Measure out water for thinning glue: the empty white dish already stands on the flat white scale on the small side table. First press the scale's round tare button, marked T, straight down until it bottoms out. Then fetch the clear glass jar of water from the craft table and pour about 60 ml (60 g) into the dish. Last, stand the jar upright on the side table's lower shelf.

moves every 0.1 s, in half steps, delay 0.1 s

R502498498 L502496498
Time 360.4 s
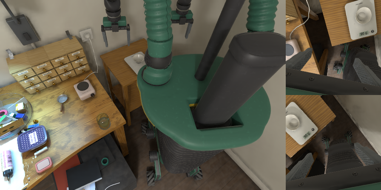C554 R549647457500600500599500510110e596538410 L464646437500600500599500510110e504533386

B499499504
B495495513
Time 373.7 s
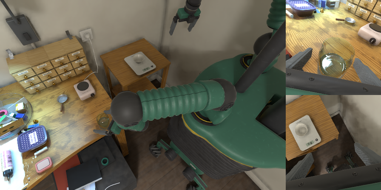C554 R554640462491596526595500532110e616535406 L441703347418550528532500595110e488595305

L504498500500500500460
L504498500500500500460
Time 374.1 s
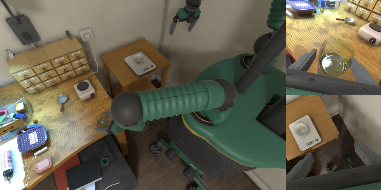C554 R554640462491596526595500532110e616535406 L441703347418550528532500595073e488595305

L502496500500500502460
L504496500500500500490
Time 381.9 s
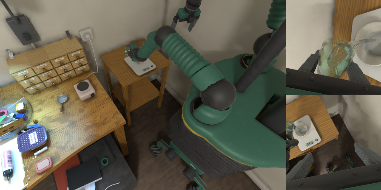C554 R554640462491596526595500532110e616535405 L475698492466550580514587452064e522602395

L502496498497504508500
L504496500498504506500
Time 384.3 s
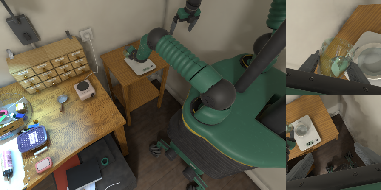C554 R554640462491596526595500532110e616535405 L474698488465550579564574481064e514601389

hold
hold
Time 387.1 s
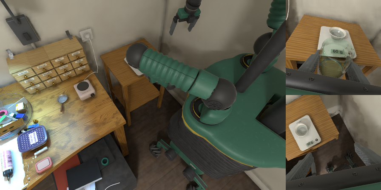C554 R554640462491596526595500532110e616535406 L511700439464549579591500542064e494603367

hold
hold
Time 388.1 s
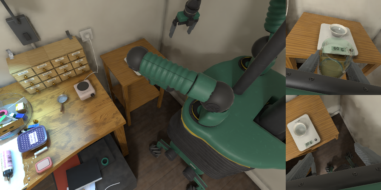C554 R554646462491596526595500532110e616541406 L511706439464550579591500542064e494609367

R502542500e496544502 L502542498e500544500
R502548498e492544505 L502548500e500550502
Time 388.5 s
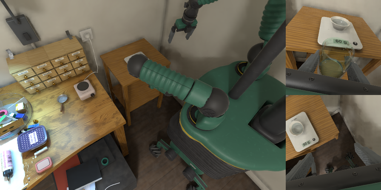C554 R554656462491596526595500532110e615550406 L511717439464549579591500542064e494619367

R502538498e498542502 L502538498e500540500
R502536498e498542502 L502536498e500540500
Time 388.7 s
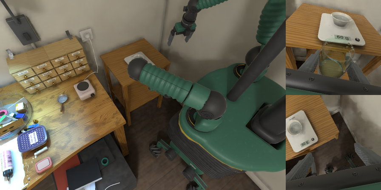C554 R554660462491596526595500532110e615552406 L511720439464549579591500542064e494622367

R502536500e496542502 L502536500e500540500
R502536500e498542502 L502536500e500538500
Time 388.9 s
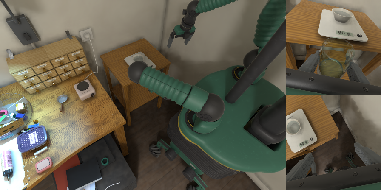C554 R554664462491596526595500532110e615557406 L511724439464549579591500542064e494626367

R502538500e498542502 L502538498e500540500
R502536500e498542502 L502536498e500538500
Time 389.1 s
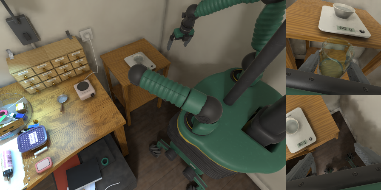C554 R554669462491596526595500532110e615563406 L511730439464550579591500542064e494633367

R502540498e496542502 L502538498e500542500
R502538498e496542502 L502536500e500540500
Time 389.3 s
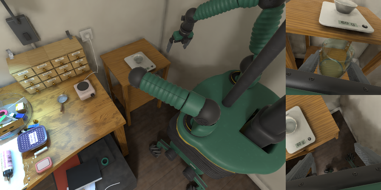C554 R554674462491596526595500532110e615568406 L511734439464550579591500542064e494637367

R502538498e498542502 L500536500e500540500
R502536500e498542500 L500534500e500538500
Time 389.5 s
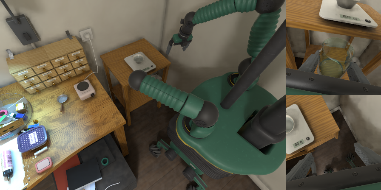C554 R554677462491596526595500532110e615570406 L511738439464549579591500542064e494639367

R504536500e498542500 L502536498e500540498
R502536498e498542502 L502536498e500540500
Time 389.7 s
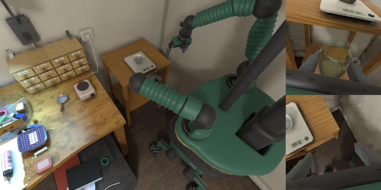C554 R554681462491596526595500532110e615574406 L511742439464549579591500542064e494643367

R502540498e496542502 L502540498e500542500
R502540500e496542502 L502538500e500542500
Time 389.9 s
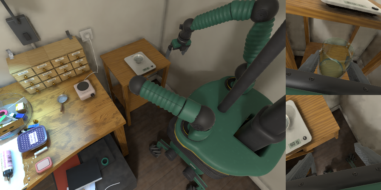C554 R554687462491596526595500532110e615581406 L511748439464549579591500542064e494650367

R502538500e498542502 L502536500e500540500
R502536498e498542502 L500536500e500538500
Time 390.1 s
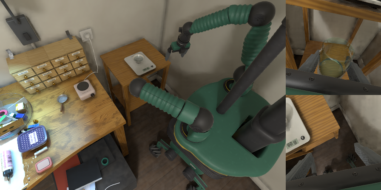C554 R554692462491596526595500532110e615585406 L511752439464550579591500542064e494655367

R502536498e498542502 L502536498e500538500
R502536498e498542502 L502534498e500538500
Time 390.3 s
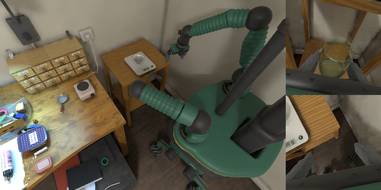C554 R554696462491596526595500532110e615589406 L511756439464550579591500542064e494659367

R502538500e496542502 L502538500e500540500
R502538500e496542502 L500538500e500542500
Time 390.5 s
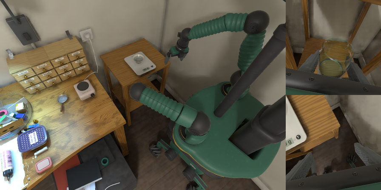C554 R554700462491596526595500532110e615594406 L511761439464550579591500542064e494663367

R502538500e496542502 L502538500e500542500
R502536498e498542502 L502534498e500538498
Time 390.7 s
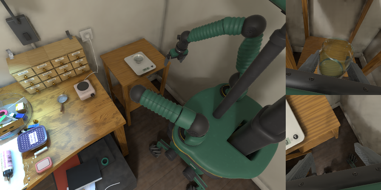C554 R554704462491596526595500532110e615598406 L511765439464550579591500542064e494668367

R502536498e498542502 L502536498e500538500
R502538500e496542502 L500536500e500540500
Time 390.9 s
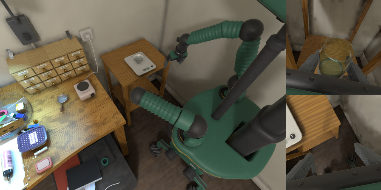C554 R554709462491596526595500532110e615603406 L511769439464550579591500542064e494672367

R500538500e496542502 L500536500e500540500
R500538498e496542502 L500538500e500540500
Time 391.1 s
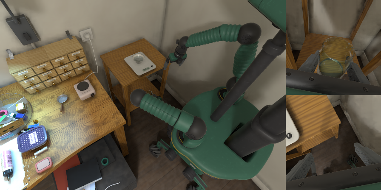C554 R554713462491596526595500532110e615607406 L511774439464549579591500542064e494676367

R502536498e498542502 L502536498e500538500
R502538500e498542502 L502536498e500540500
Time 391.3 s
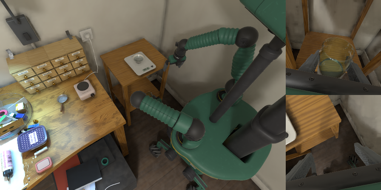C554 R554716462491596526595500532110e615609406 L511777439464550579591500542064e494678367

R502538500e498542502 L502536500e500540500
R502536500e498542500 L500536500e500540498
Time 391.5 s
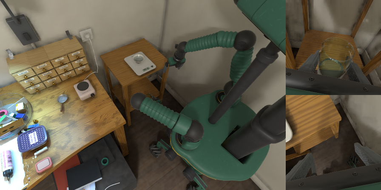C554 R554722462491596526595500532110e615616406 L511782439464549579591500542064e494685367

R502536498e498542500 L502536500e500540498
R502534498e500542500 L502534498e500538498
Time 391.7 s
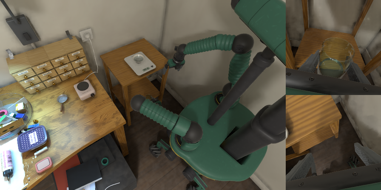C554 R554725462491596526595500532110e615618406 L511786439464550579591500542064e494687367

R502530500e502542500 L502528498e500532498
R502522500e502534500 L500520500e500524498
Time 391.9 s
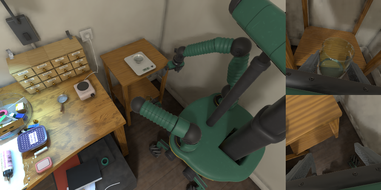C554 R554730462491596526595500532110e616624406 L511790439464550579591500542064e494693367

R502514498e500522500 L500514500e500518500
R502508498e496512502 L500508500e500512500
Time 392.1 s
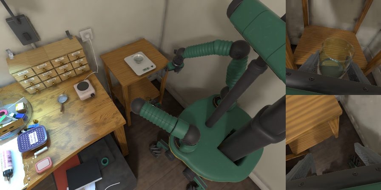C554 R554731462491596526595500532110e616627406 L511792439464550579591500542064e494695367

hold
hold
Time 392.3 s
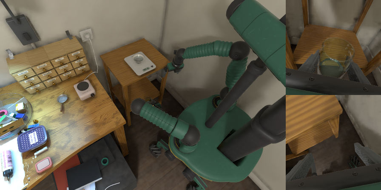C554 R554732462491596526595500532110e616627406 L511793439464550579591500542064e494695367

hold
L494502506
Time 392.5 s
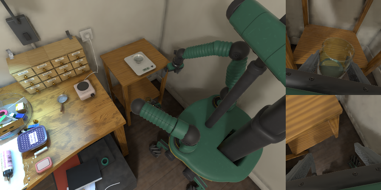C554 R554732462491596526595500532110e616627406 L511793439464550579591500542064e494695367

L485508517500498500500
L472518534500494500500
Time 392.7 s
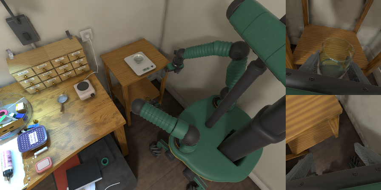C554 R554732462491596526595500532110e616627406 L509794441463549579591500542064e494696367

L461526549500492500500
R500498500 L450534560500492500500
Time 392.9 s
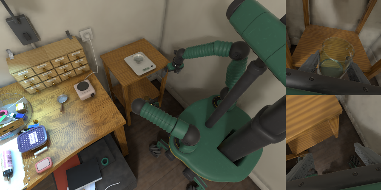C554 R554732462491596526595500532110e616627406 L505797446461549578589500545064e495699369

L444538566498492500500
L444538568498492500500e515542521
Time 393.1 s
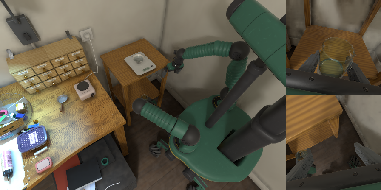C554 R554732462491596526595500532110e616627406 L499802454459549576588500548064e497702372

L448538566500492500500
L454538561500494500500
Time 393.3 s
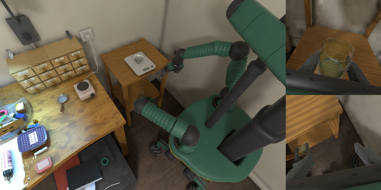C554 R554732462491596526595500532110e616627406 L495805459457550575587500550064e498704373

L458538557500496500500
L463538553
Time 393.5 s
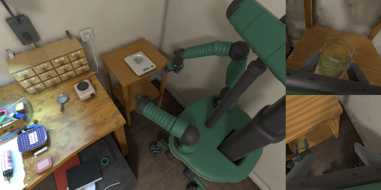C554 R554732462491596526595500532110e616627406 L488811467455549574586500552064e501712377

L467538550
L473532544
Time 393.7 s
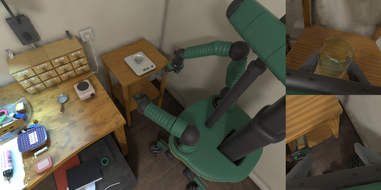C554 R554732462491596526595500532110e616627406 L486814472455549574585500552064e503715378

L478528538
L486518525
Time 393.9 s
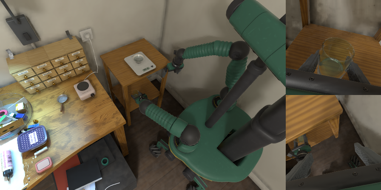C554 R554732462491596526595500532110e616627406 L483818476455549574586500552064e506720380

L491510515
L496502506
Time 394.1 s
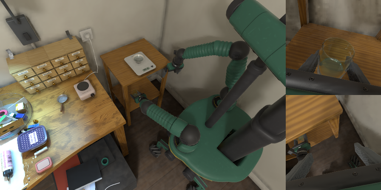C554 R554732462491596526595500532110e616627406 L481821479455549574585500552064e509724381

hold
L500496500500498500500
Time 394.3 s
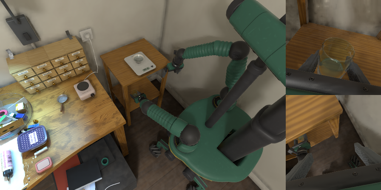C554 R554732462491596526595500532110e616627406 L481821479455550574586500552064e509724382

hold
hold
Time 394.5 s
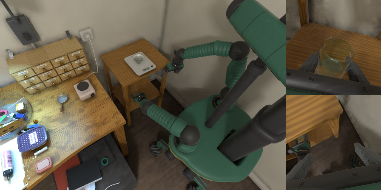C554 R554732462491596526595500532110e616627406 L481821480455550574585500552064e509725382

hold
L502500498
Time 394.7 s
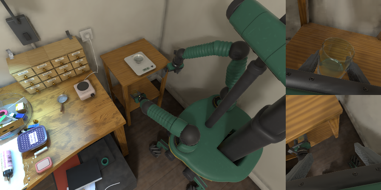C554 R554732462491596526595500532110e616627406 L481821480454550574585500553064e510725382

L502504498
L502506500
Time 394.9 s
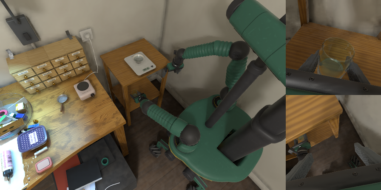C554 R554732462491596526595500532110e616627406 L481822479454550574585500553064e510725382

L502508500498502500500
L500508498
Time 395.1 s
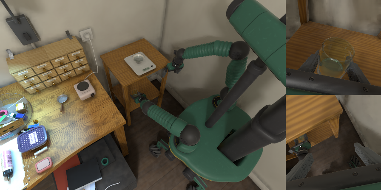C554 R554732462491596526595500532110e616627406 L481823480455550574585500552064e511726382

L500506498500500500500
L500506500
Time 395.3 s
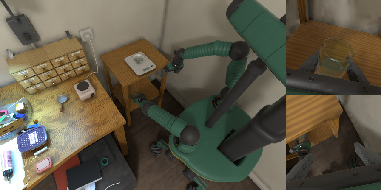C554 R554732462491596526595500532110e616627406 L481824479455550574585500552064e511727382

L500496500
hold
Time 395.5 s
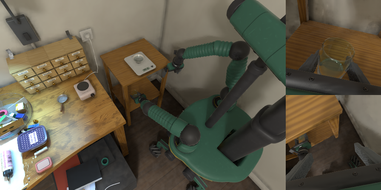C554 R554732462491596526595500532110e616627406 L481824479455550574585500552064e511727382

hold
hold
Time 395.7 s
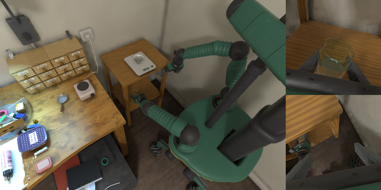C554 R554732462491596526595500532110e616627406 L481824479455550574585500552064e511727382

hold
hold
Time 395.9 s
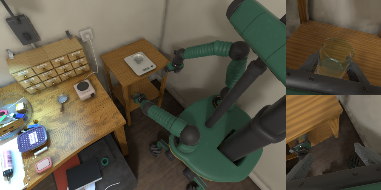C554 R554732462491596526595500532110e616627406 L481824480455550574585500552064e511727382

L502496498500500500540
L502496498500500500540
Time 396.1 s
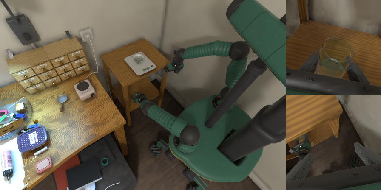C554 R554732462491596526595500532110e616627406 L481824479455550574585500552069e511727382

L500496500500500500540
L500498500500500500527
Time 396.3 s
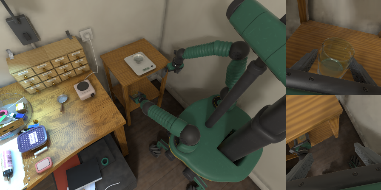C554 R554732462491596526595500532110e616627406 L481824479455550574585500552098e511727382

hold
hold
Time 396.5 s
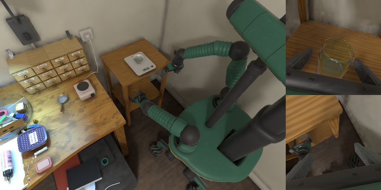C554 R554732462491596526595500532110e616627406 L481824479455550574585500552110e511727382

L502494498
L507490487
